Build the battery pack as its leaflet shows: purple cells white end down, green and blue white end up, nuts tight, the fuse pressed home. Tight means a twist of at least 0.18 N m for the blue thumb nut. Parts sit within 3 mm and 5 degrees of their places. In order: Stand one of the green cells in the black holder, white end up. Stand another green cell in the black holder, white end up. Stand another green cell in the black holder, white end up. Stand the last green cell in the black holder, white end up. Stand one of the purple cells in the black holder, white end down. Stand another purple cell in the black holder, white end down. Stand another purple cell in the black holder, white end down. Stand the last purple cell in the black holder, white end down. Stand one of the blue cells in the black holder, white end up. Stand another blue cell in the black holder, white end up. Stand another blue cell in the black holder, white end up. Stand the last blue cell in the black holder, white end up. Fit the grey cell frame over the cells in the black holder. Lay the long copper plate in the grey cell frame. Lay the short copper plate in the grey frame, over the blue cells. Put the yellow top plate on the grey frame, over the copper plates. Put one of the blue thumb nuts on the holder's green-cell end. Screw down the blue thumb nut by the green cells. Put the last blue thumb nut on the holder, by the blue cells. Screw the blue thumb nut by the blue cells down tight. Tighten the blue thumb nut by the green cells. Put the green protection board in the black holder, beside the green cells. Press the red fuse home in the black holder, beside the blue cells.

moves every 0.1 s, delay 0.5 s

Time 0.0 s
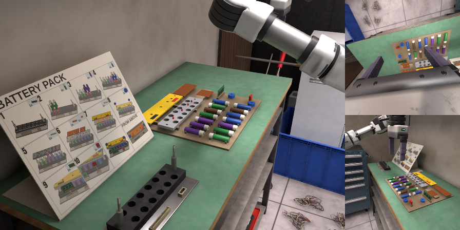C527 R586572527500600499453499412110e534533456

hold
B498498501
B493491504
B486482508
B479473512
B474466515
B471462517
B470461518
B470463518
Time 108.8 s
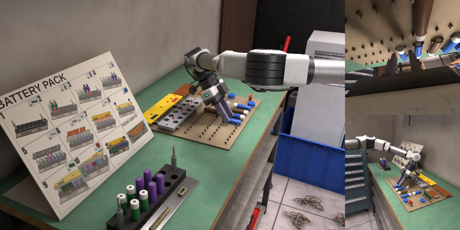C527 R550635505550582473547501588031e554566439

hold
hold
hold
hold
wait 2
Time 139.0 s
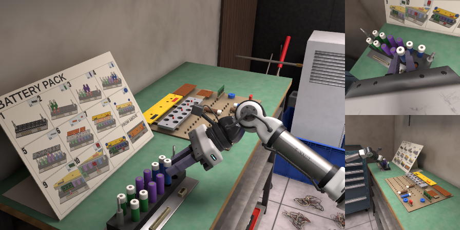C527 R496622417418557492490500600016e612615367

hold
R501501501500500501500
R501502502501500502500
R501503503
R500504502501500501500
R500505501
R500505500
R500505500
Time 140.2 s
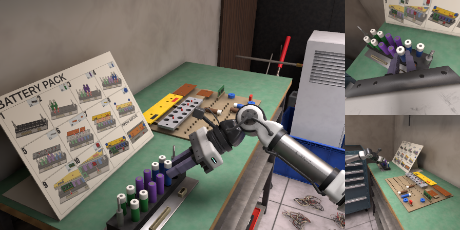C527 R496624418417556493491498600017e613617368

R501505500
R500503500
hold
R500501500
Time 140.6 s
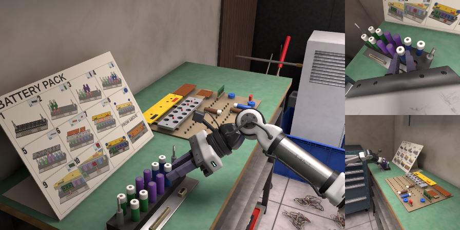C527 R496626418417556493490498600017e614618369

hold
hold
R500501500500500500510
R500501500500500500507
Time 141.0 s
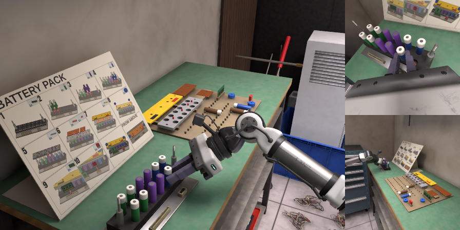C527 R496628418417556493491498600017e615619369

hold
hold
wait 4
R501498500
R501496500
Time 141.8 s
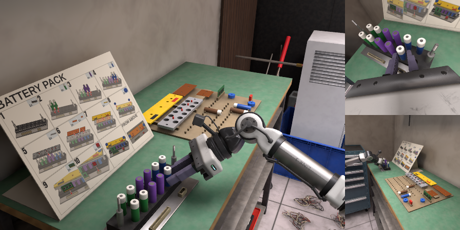C527 R496628418417556493491498600024e615620369

R503489500
R505480501
R507471501
R509465502
R510467506499500498500e488479492
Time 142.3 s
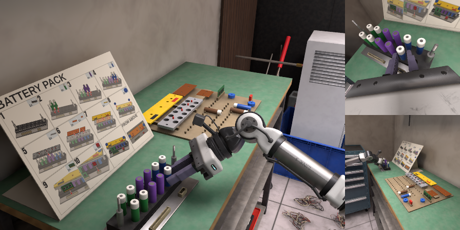C527 R497628418417556493491498600024e615619369

R511473513498500495500
R513484525497501491500
R516494537496502487500
R520503549494502482500
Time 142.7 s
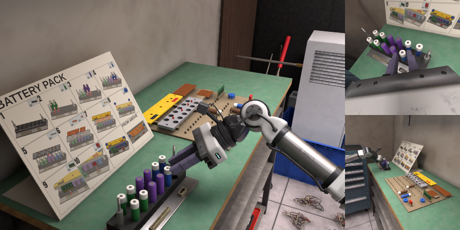C527 R499619418417556493491498600024e614617368

R524508558493503478507e443455521
R527510563492504475500e441433522
R530509564492505475500e444421529
R532509565493506474500e449424541
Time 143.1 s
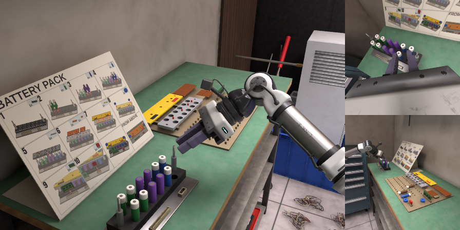C527 R504609425422562492492502600024e606608366

R534509565494506474500
R535509564495506473500
R537510564495507473500
R537509564496507473500
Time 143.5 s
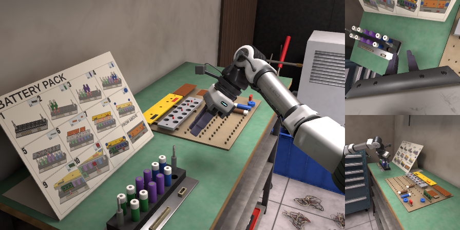C527 R515613448444582487499515599025e585590374

R538508564497507474500
R538507564498507474500
R538507564498508473500
R538506564499508473500
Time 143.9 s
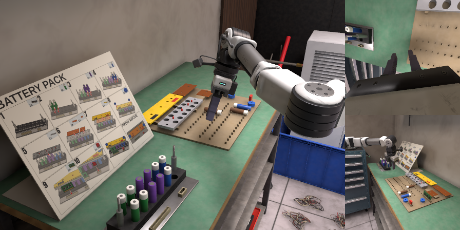C527 R529616474476595482514522596031e566570394

R537506562500507474500
R533506556501505477500
R528507547501504480500
R520511534501503486500
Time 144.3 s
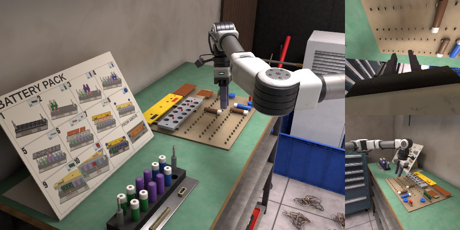C527 R545619500510597477532519593031e556573422

R513515522501502491500e502458523
R506516511501501496500
R499513503
R500512501
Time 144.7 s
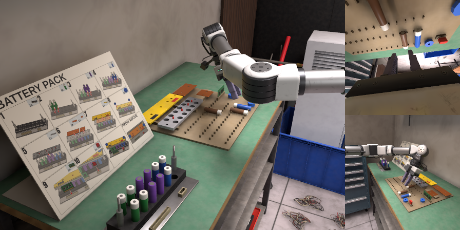C527 R560622524541587473545506589031e555578450

R499506500
hold
R500500499500500500500
hold
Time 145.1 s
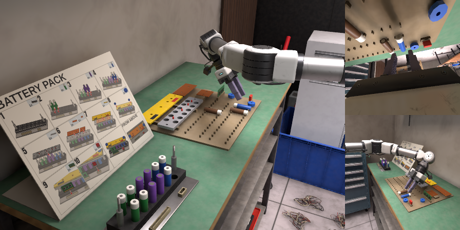C527 R565627532550582472548500588031e557570461

R499501500e500491501
Re500491502
hold
hold
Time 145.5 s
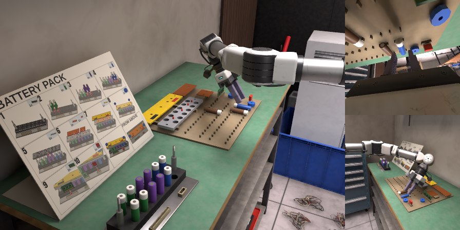C527 R565630532550582473548500588031e557571461

hold
R500501500
R500502500
R500506500
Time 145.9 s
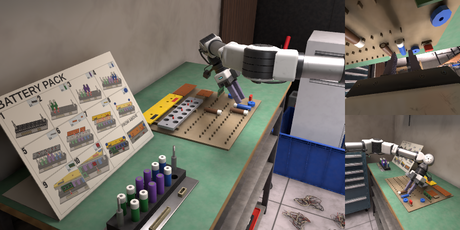C527 R564630532550582472548500588031e557569462

R500510500
R500513499
R500512499
R500509499
R500505500
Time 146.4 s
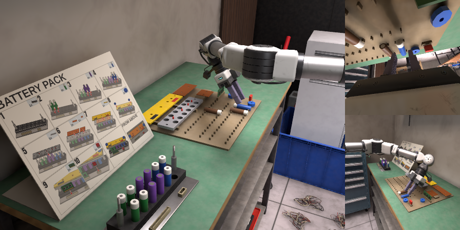C527 R564630532551582473548500588031e557569462

hold
hold
R500500500500499500478
hold
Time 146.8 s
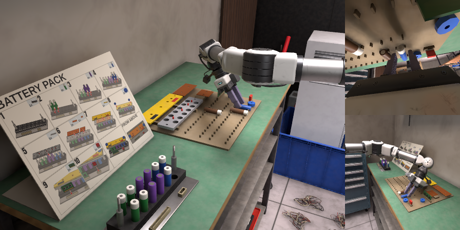C527 R564635532551582472548500588031e557572462

R500500500500500500500
hold
hold
hold
hold
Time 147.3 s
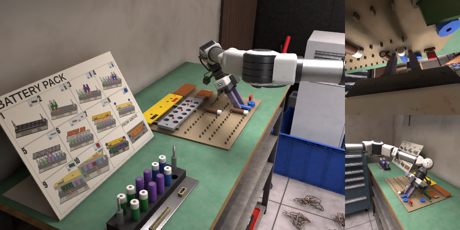C527 R564636532551582473547500588031e557572462

hold
R499499500
R500497500
R500491500
R500486500
R500481499
R499478498
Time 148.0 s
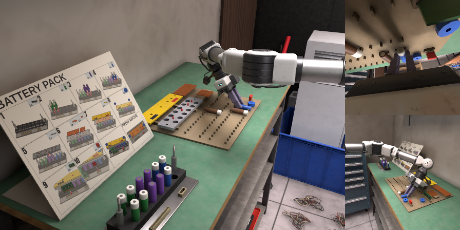C527 R565636532551582473547500588017e557572462

R496478492500500503500
R491481484500499506500
R483487470500498511500
R476491457500497516500
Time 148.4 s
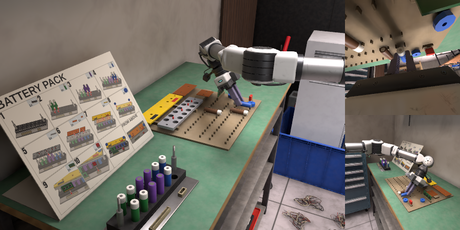C527 R564632532551582473547500588017e557571462

R471493442500497521500
R469493434500496523500
R469492429501496524500
R470492428501496524500
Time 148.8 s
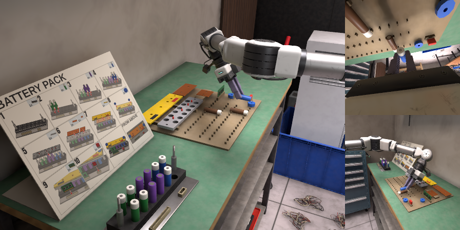C527 R562624528546585473547503588017e556565457

R472491428501496524500
R472491429502496523500e530486432
R472491431503496524500e534498431
R471491433503496524500e539499434
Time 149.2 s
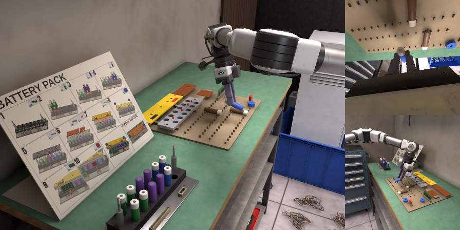C527 R550621504520595476539515591017e556553434

R470490436504496524500
R469490438505495524500
R468490442507495525500
R466490447508495525500
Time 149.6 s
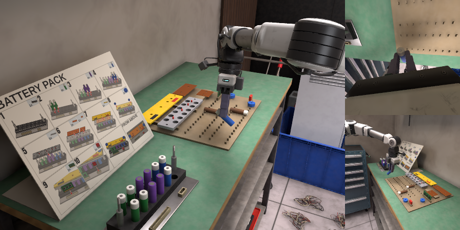C527 R538618474488597480528523593017e565542404

R463490453509495525500
R462491459510496524500
R464494467511496522500
R468498476510497519500
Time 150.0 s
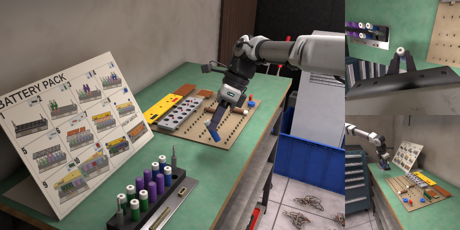C527 R525614449457589485513523596017e583541379

R476505486507498514500
R484513493505499509500
R492521497
R497524499e498519500
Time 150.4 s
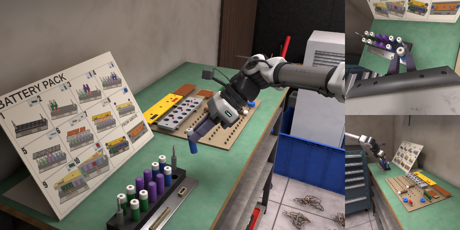C527 R510610430430571493501511599017e600549363

R499522500e498515500
R499517500e498512500
R500511500e499507500
R500506500e499504501
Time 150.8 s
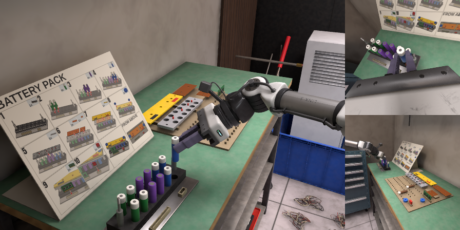C527 R501613425419558498498501600017e605563357

Re500502500
hold
hold
R500500500500500501500
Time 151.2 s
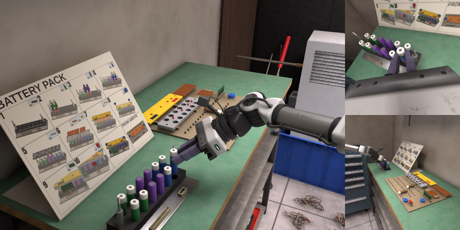C527 R500621425419558498498501600017e604570357

hold
hold
hold
R501501500
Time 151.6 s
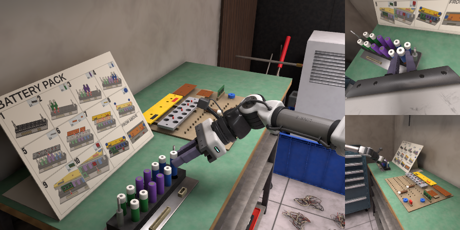C527 R500622425419558498498501600017e604571357

R501502500
R502503500e500497500
R501504500e500500500
R501504500e500501500
R500505499e499504499
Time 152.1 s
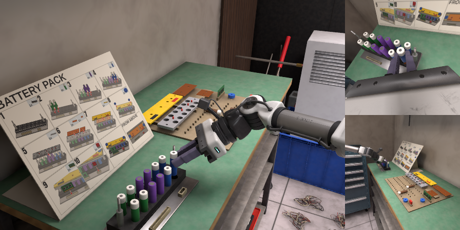C527 R500622425418557498498501600017e605571357

R500505500
R500505500
R500505500
R500506500
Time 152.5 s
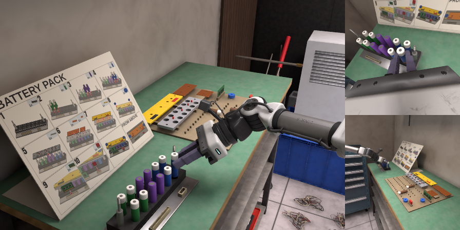C527 R501623425418557498498500600017e605571357

R500506500
R500505500
R500504500
hold
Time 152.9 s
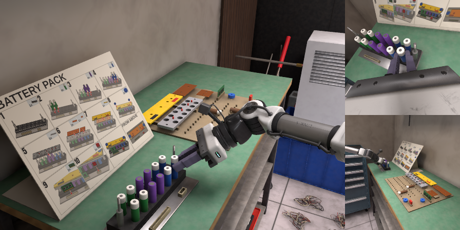C527 R501625425418557498498501600017e605573357

R500501500
hold
hold
R500501500500500499510
